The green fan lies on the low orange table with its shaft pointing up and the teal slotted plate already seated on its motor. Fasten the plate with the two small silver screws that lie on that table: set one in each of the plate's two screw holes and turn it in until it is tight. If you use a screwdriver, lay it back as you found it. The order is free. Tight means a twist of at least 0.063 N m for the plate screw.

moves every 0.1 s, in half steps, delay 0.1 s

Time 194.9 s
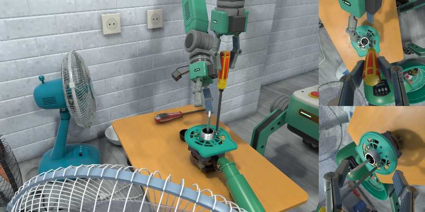C528 R534595427502571430550560563080e536498526 L542557415501600499600499508023e599471362

L502502501500624500500
L503502499500622500500
L502502501500622500500
L502500501500624500500
L502496501500624500500
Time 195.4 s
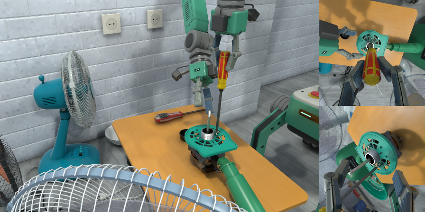C528 R534595427502571430550560563080e536498526 L542557415499600498550499414023e600474360

L502490501500608500500
L502488501500524500500
L503492499500434500500
L503496499500388500500
L503496499499378502500
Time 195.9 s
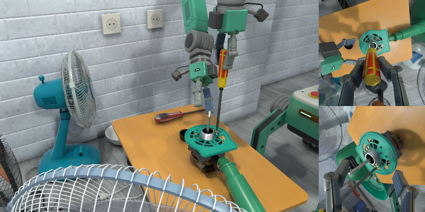C528 R534595426502571430550560563080e536498526 L542556415500600498552499414023e600474360

L503496497499378502500e498490510
L503496497500378500500
L503496497502378501500
L503496499502376501500
L504496500499376502500
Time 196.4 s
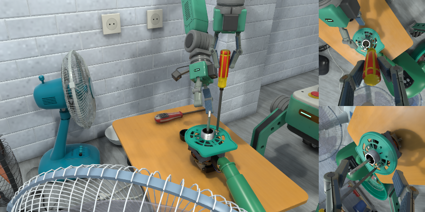C528 R534595426502571430550560563080e536498526 L542556415501600499600499509023e599471361

L504496500499378502500e497486512
L504496500500378500500
L504496500502378501500
L502496501502378501500
L502496501499378502500
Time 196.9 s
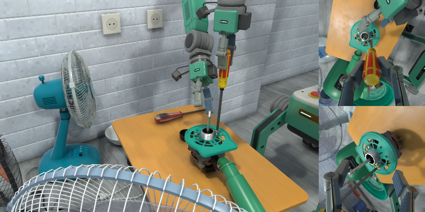C528 R534595426502571430550560563080e536498526 L542556415501600500525499597023e599467363

L504496502500376500500
L504496502500378500500e499480517
L502496501500378500500
L501496503499378502500
L502496501499378502500
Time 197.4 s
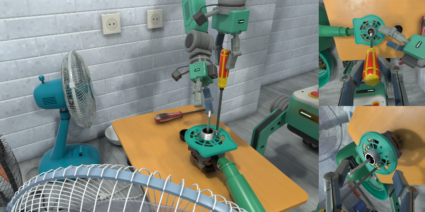C528 R534595427502571430550560563080e536498526 L542556416500600501431500573023e599461367

L502496501500376500500
L502498501500376500500
L500496500499386502500
L500496500499428502500
L500496500500472500500
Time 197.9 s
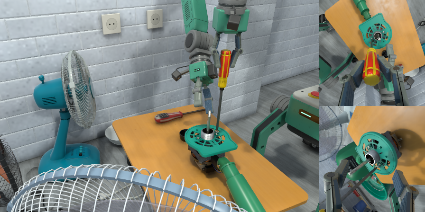C528 R534595427502571430550560563080e536498526 L542556416499600500401499483023e600455372

hold
hold
L503500499
L504504500502508501500
L504504500502550501500
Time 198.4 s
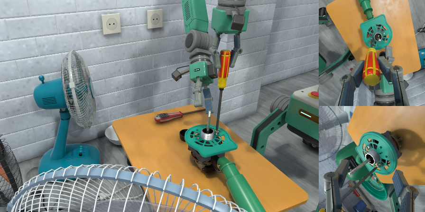C528 R534595427502571430550560563080e536498526 L542557416499600501401499483023e599456372

L504502500500594500500e497524486
L503502499500618500500
L503502497500622500500
L503502497502624501500
L503502497503624499500
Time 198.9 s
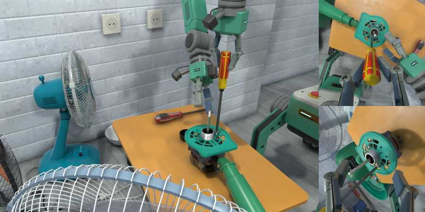C528 R534595427502571430550560563080e536498526 L543557416500600501432500573023e599462367

L503502497501624498500
L502502496500624500500
L502502496500624500500
L502502496501624498500
L501502498501624498500
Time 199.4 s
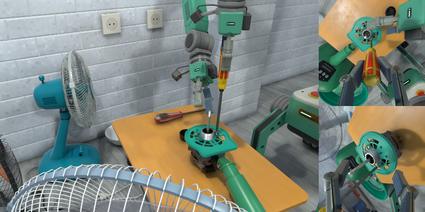C528 R534595427502571430550560563080e536498526 L542557415501600500536500593023e599468363

L501502498500624500500e497520501
L501502498500624500500
L501502498500624500500
L500502500500624500500
L500502500500624500500
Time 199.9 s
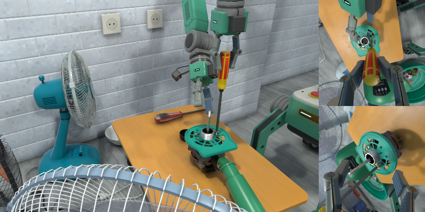C528 R534595426502571430550560563080e536498526 L542557415501600498600499497023e599471362

L500502500500624500500
L500502500500624500500
L502502501500624500500
L502502501500624500500
L502502501500624500500
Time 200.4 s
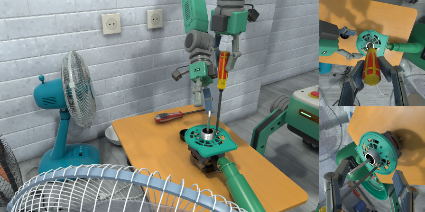C528 R534595427502571430550560563080e536498526 L542557415499600498551499414023e600474361

L502500501500616500500
L502496501500574500500
L503490499500522500500
L503488499500456500500
L501492498500406500500
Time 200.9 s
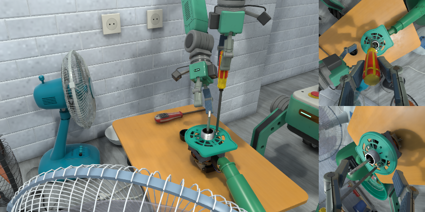C528 R534595426502571430550560563080e536498526 L542556415499600498522499402023e600474360

L501496498500384500500
L503496497499378502500e498488510
L503496497499378502500
L503496497501378503500
L503498497502378501500
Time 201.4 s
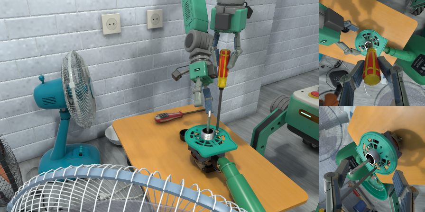C528 R534595427502571430550560563080e536498526 L542556415500600498594499465023e599472361

L504496500502376501500
L504496500500376500500
L504496500500378500500
L503496499499378502500e499482513
L504496502499378502500
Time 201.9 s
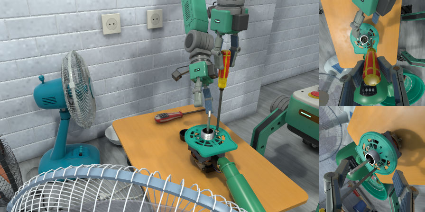C528 R534595426502571430550560563080e536498526 L542556415501600499572499569023e599468363

L504496502500378500500
L504494500502378501500
L503496499502376501500
L502496501500376500500
L503496503500378500500
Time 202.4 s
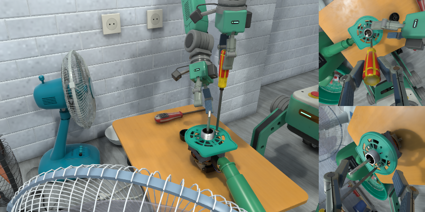C528 R534595426502571430550560563080e536498526 L542556415501600501469499595023e599463365

L501496503499378502500
L502496501499378502500
L502496501500378500500
L502496501500378500500e498480530
L499498502500386500500
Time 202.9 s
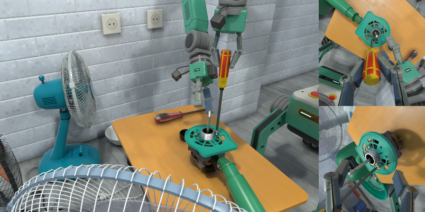C528 R534595426502571430550560563080e536498526 L542556416499600501400499503023e599457370

L500496500499426502500
hold
L503496499500496500500
hold
L501498498
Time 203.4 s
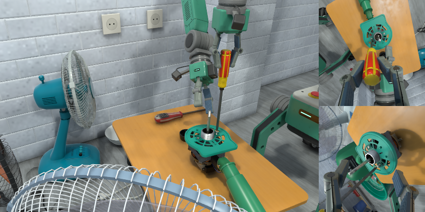C528 R534595427502571430550560563080e536498526 L542556416499600500402499481023e599455372

L502502501
L502506501502508501500
L504504500500550500500
L505502498500594500500
L505502498500618500500
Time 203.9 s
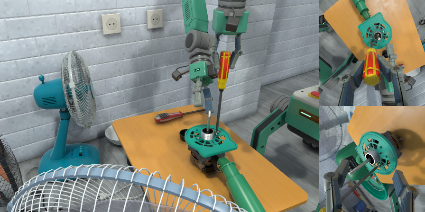C528 R534595427502571430550560563080e536498526 L542557416499600500401499515023e599458370

L503502497500624500500
L503502497501624498500
L504502495501624498500e498532484
L504502495503624499500
L503502497501624498500
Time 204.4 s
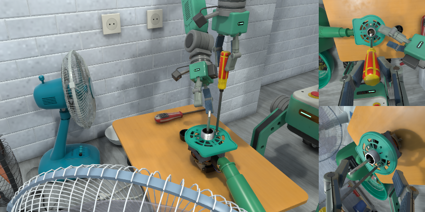C528 R534595427502571430550560563080e536498526 L543557415501600501470500595023e599464365

L501502498501624498500
L501502498500624500500
L502502496501624498500
L502502496501624498500
L501502498500624500500e498520499
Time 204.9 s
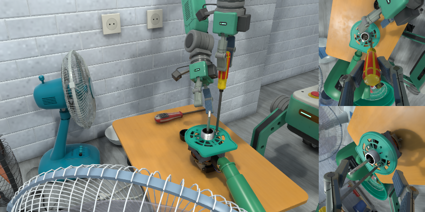C528 R534595427502571430550560563080e536498526 L542557415502600499573499569023e599470362

L501502498500626500500
L500502500500624500500
L500502500500624500500
L502502501500624500500
L502502501500624500500
